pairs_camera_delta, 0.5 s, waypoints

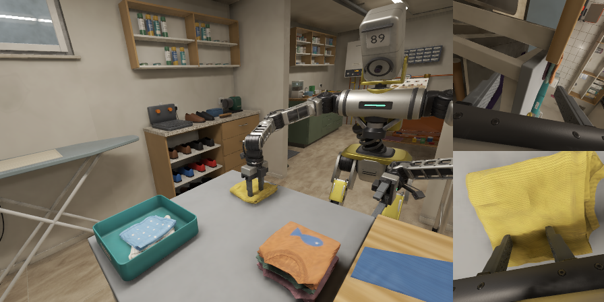R 121 165 861, 8 95 32, 75 -26 60, 56. L 522 192 725, -72 55 -42, -30 -80 -52, 91. Base. Camera 460, -7 -95 -31

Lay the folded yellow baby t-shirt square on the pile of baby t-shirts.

R: position x=+32 y=+8 z=-26 rotation rx=+0.0 ry=-0.9 rz=-0.3 | L: position x=+0 y=+0 z=+0 | base forward=+0 left=+0 turn_left=+0.0
